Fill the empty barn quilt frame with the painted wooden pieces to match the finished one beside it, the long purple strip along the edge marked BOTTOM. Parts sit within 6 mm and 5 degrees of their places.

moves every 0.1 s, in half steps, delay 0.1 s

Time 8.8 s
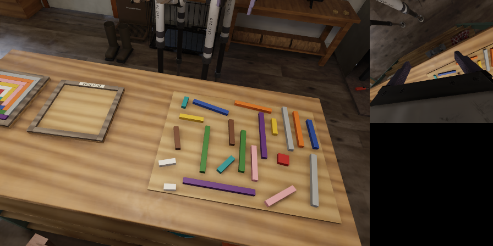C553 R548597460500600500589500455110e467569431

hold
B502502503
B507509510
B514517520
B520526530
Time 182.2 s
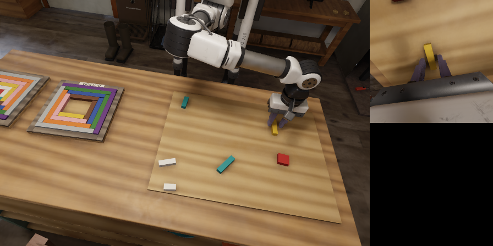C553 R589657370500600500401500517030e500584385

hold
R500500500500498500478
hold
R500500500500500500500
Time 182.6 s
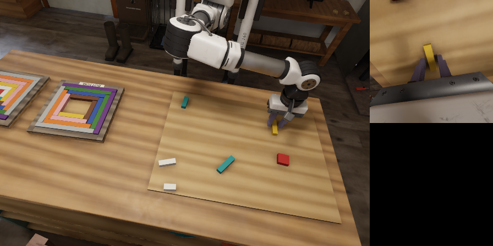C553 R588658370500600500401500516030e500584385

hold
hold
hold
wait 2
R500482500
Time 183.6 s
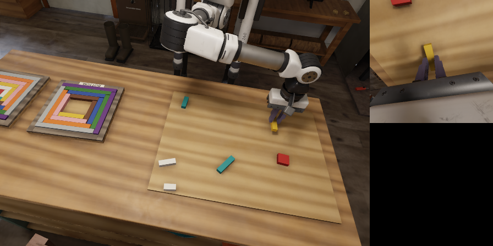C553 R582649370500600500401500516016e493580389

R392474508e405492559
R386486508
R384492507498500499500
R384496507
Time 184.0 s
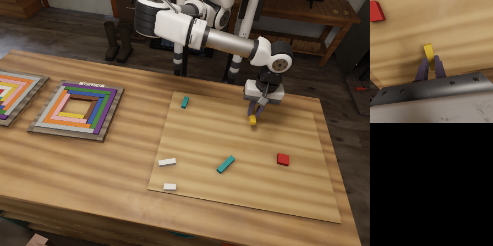C553 R559645372500600498401501515016e473579403

R384498507498500501500
R384498507
R383500509499498502500
R383500509
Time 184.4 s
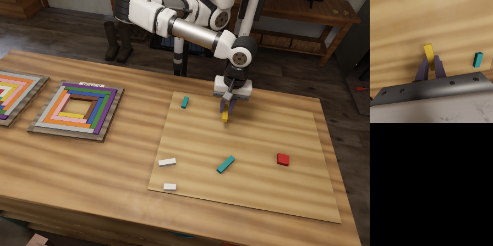C553 R535645373500600497401500515016e457580422

R384500507498498501500
R384498507
R383500509498500501500
R384500507e467526590
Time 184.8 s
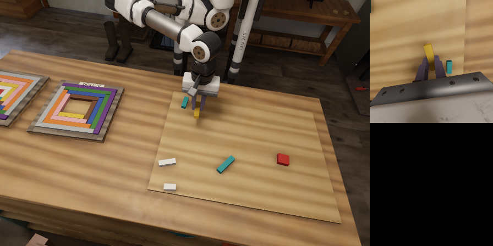C553 R510645375500600496401500514016e447583443

R384500507498500501500e474526586
R384500507e482518580
R384498507498498501500
R386498508
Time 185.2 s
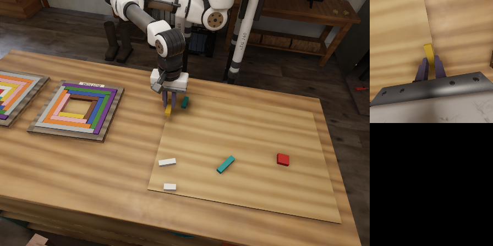C553 R486645377500600494401500513016e442588460

R386500508
R383500509
R383500509498500501500
R384500507
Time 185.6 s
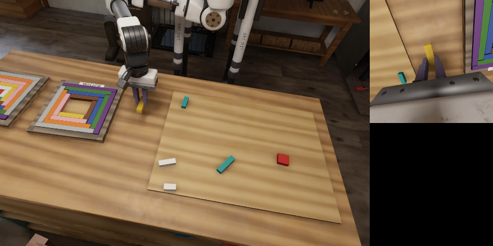C553 R462644378500600494401500513016e442590471

R384500507498498501500
R384500507
R386500508498500501500
R384500507498500501500
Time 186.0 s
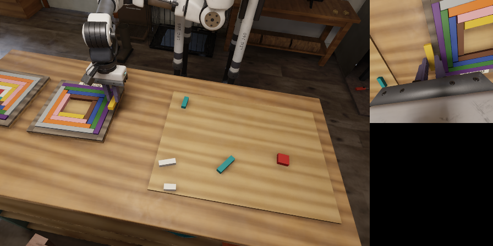C553 R437644380499600492401500512016e442593475

R384502507
R384506507498498499500
R386510508
R395514506498500501500
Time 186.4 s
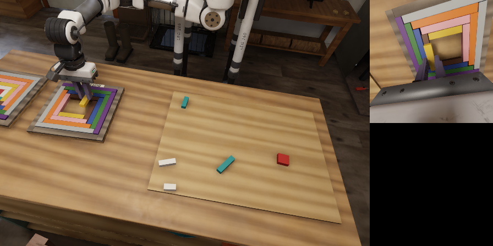C553 R413645382500600491401501511016e441595473

R410518504
R437524503
R465524501
R485516500
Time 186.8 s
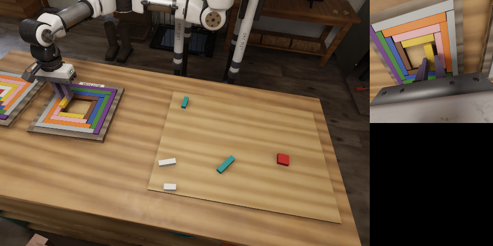C553 R399650383499600491401500511016e441598469

hold
hold
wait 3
R502500499
hold
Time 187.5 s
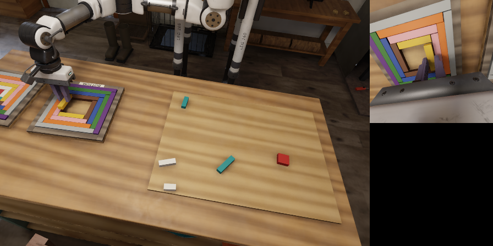C553 R398650383499600490401500511016e441598469

hold
hold
R501506502
R501510502
R501512504
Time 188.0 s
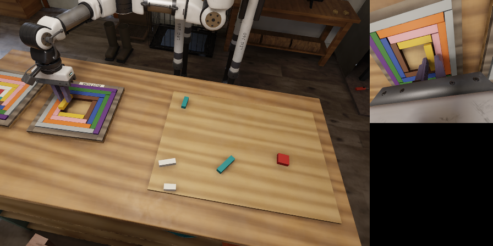C553 R399651383499600490401500511016e441598469

R499510504
R499510504
R499510502502500501500
R499510502506500500500
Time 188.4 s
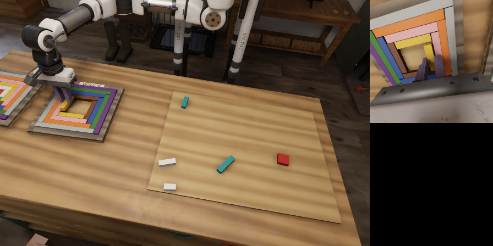C553 R398653383499600491401500511016e441599470

R500510500513500499506
R498510499515500498500
R497508495513500499500
hold
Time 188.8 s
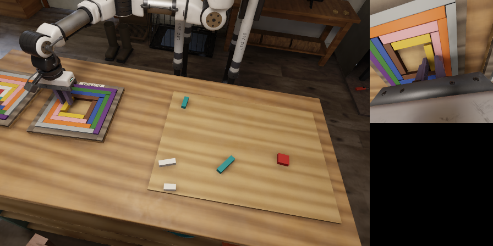C553 R398655383500600500401500511016e441599464

R498500499502500501510
R499500502500500500504
R500500500
hold
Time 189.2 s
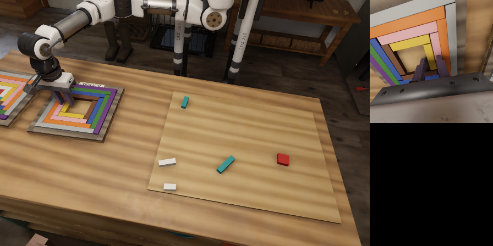C553 R398655383499600501401499511026e441599463

hold
hold
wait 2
R502484499
R509468496500502500510
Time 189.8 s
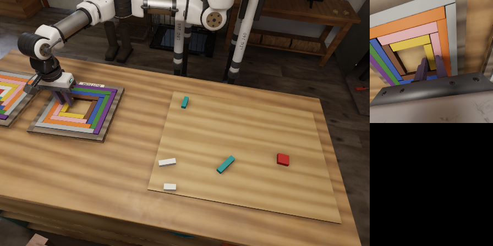C553 R398655383500600500401499511020e441598463

R535458487500506500500
R563458476500510500500
R586466466500512500500e502486501
R599476463500514500500
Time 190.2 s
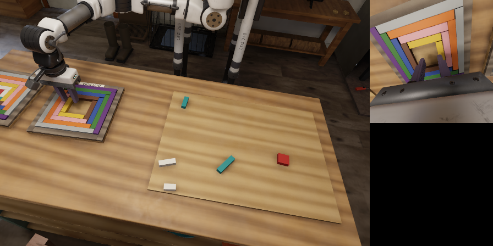C553 R410646378499600500402499517030e441594464

R606488461501514498500
R607492459501514498500
R607498459501516498500
R607500459500516500500
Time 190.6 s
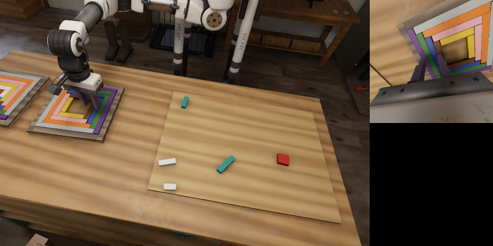C553 R432645370500600500404500528030e442592461

R607500459500514500500
R607500459501514498500
R605502458501516498500
R605502458500516500500
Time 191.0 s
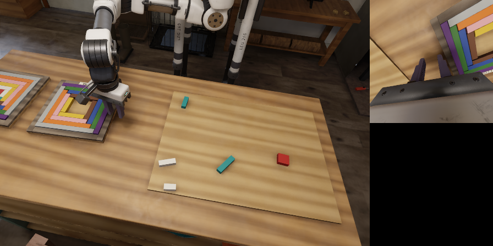C553 R454645362500600500408500538030e443590452

R607500459500514500500
R607500459500514500500e515502438
R607500459501516498500e518504436
R607502459501516498500e525494430
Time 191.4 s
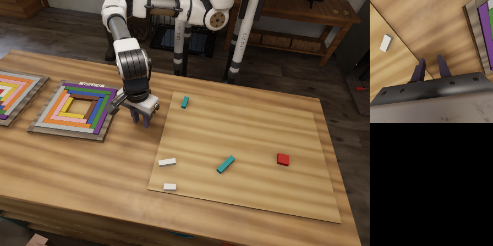C553 R476645353500600500412500548030e446589439

R607502459500514500500e530490429
R607500459500514500500e535494427
R605500458500516500500
R605502458500516500500
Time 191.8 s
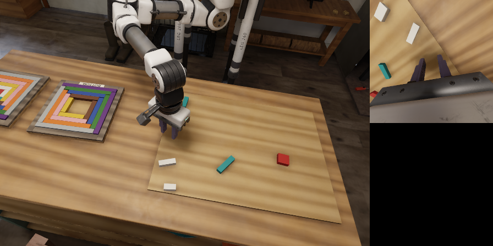C553 R499645345500600501418499558030e454587424

R607504459498514499500
R605506458498514499500
R605508458500514500500
R604512460500514500500
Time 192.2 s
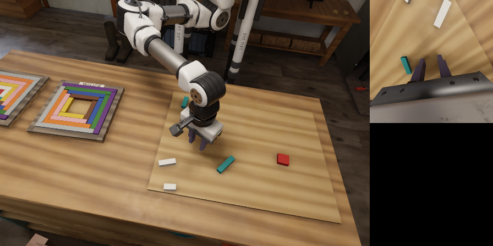C553 R521646336500600500425500566030e465587408

R595520464500514500500
R581526470500512500500
R554528478
R530526488499502498500
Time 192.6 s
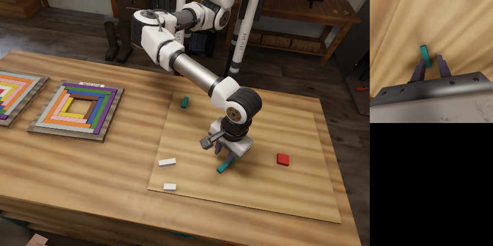C553 R538651330499600500430499572030e477589397

R512516495
hold
hold
hold
R500506500
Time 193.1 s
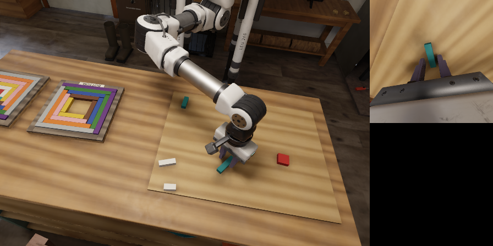C553 R539653329500600500430501572030e477590396

R501514498
R501518498
R501516498
R501512498
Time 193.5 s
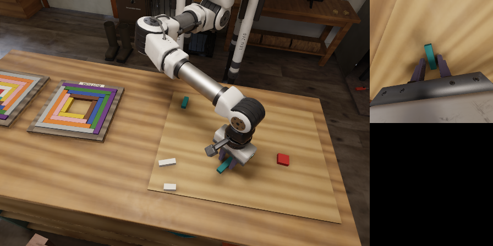C553 R539656329501600500430500572030e477591396

R501510498
hold
hold
R502500501500500500478
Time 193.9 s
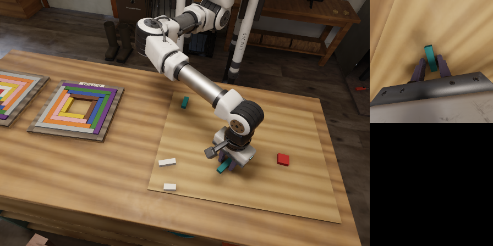C553 R539658329501600500430501572030e477592396

hold
hold
hold
hold
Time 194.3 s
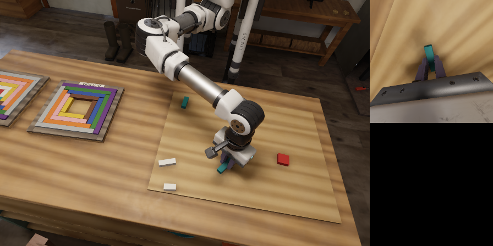C553 R540658329501600500430501572016e478592396

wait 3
R498482501
R493464502499502502500
R470452512499506502500e477478523
R443452528499512502500e458480538
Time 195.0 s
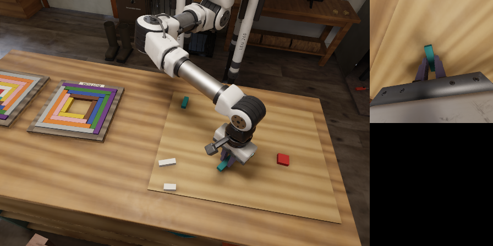C553 R537651330500600499432500573016e476589397

R415462539500516500500e440478558
R402474546499520502500e435478571
R395484548499522502500e435482578
R393490549499522502500e438490581
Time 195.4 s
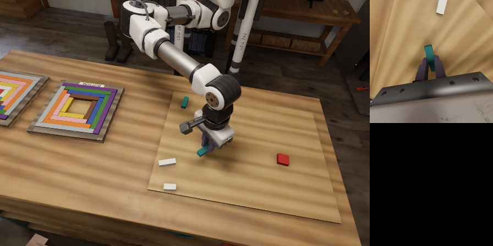C553 R518645338499600498442501582016e463585411

R393494549499520502500
R393498549499520502500
R393498549499520502500
R393498549499522504500
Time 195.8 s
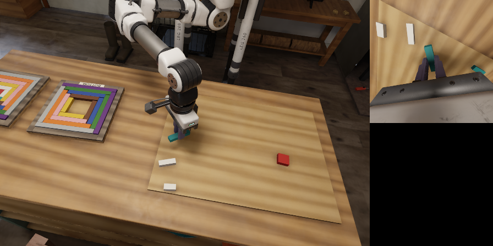C553 R495645349498600498455501589016e452584429

R395500550499522504500
R395500550501520502500
R393500549501520502500
R393500549499522502500
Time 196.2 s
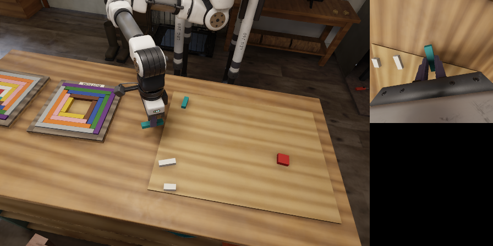C553 R473644359495600498469500595016e446583446

R393500549499522504500
R393498549499520504500e488508565
R394498547501520502500e491508562
R394500547499522502500
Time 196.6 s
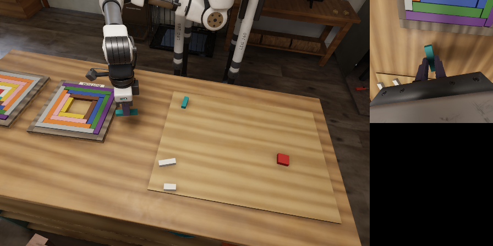C553 R451644369494600499484500599016e443584461

R393502549501522502500
R395502550501520504500
R395504550499520504500
R395508550499522502500
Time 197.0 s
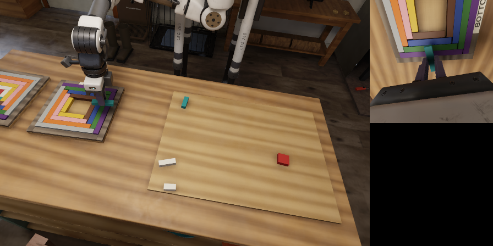C553 R429645380491600500499500600016e443584471

R402514546499520502500
R417520539501516502500
R443524526501510502500
R467524516
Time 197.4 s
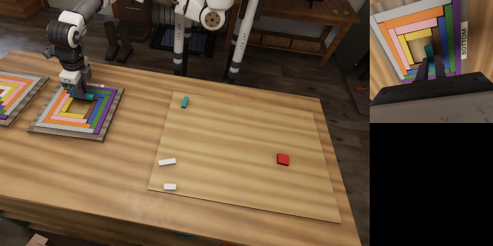C553 R411648388491600501511500599016e443587474

R486514506
hold
R500500500
hold
hold
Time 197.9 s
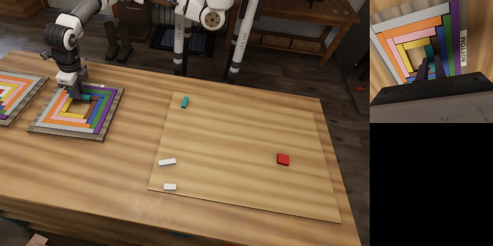C553 R409650389490600501511500599016e443588475

R501502496
R504504495
R503508497
R502508499498500499500
R501508498
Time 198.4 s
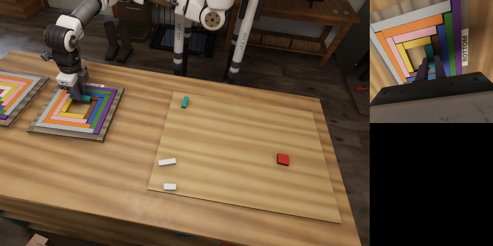C553 R410651388490600501511500599016e442588474

R502508499
R502510499
R502510499
R502510501499500496500
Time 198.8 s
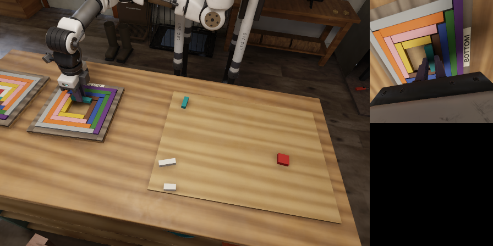C553 R410653388490600501511501599016e442589475

R502510501499500489506
R498508501498500485500
R498506501497500487500
R498504501
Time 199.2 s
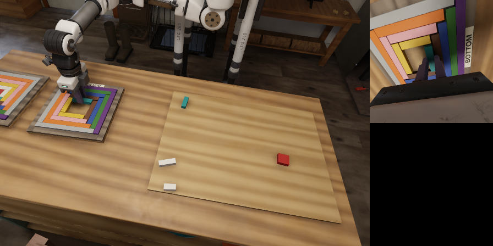C553 R410655388498600499511501599016e442592474

R499502502501500498510
R499500502500500500504
hold
R500500500500500500500
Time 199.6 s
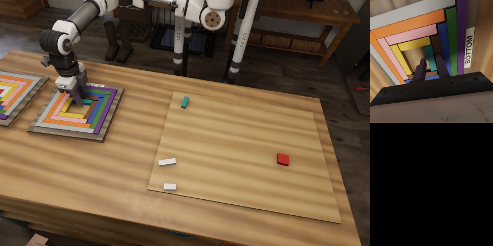C553 R410655388500600499511501599024e442593474

hold
hold
hold
R502484501
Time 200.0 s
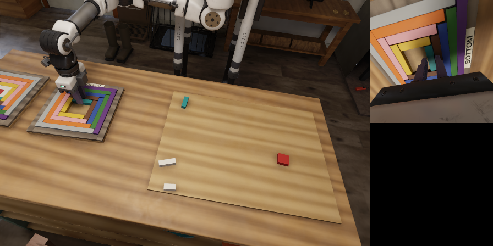C553 R410655388500600499511501599020e442593474

R508470500500496500510
R527462501500486500500
R549464503500476500500
R567468504500468500500
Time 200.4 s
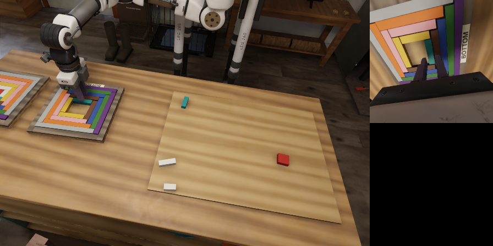C553 R415649388500600499502501600030e442589476

R579478505500464500500
R585486507500462500500
R585490507500462500500e503496518
R586494505500462500500e501504511
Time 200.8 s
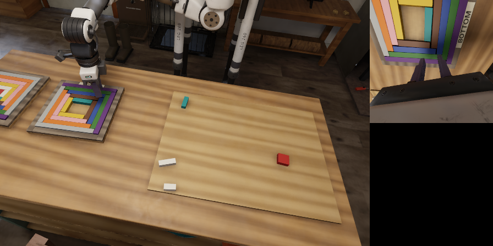C553 R433645390500600499476501597030e444586481

R586498505500462500500
R586498505500464500500
R586500505501464498500
R588502506501464498500
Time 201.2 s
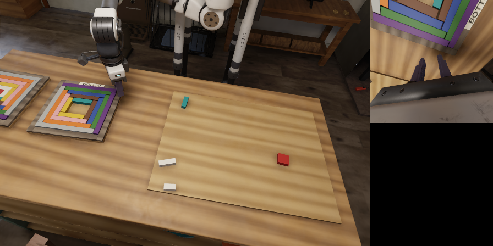C553 R450645391500600499451500587030e444586482

R588502506500462500500
R586502505500462500500
R586502505500462500500
R586502505500464500500
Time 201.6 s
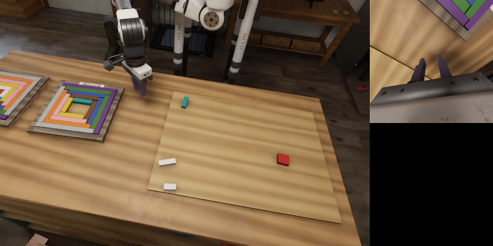C553 R469645392500600499429500570030e444586480

R586504505502464501500
R586506505502464499500
R586508505501462498500
R586510505500462500500
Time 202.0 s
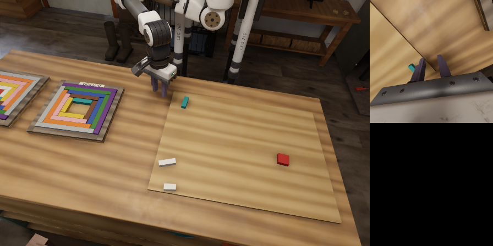C553 R487646393500600500413500549030e443585473

R584512504500464500500e496510447
R576518502500468500500
R563522503501472498500
R545526502501482498500
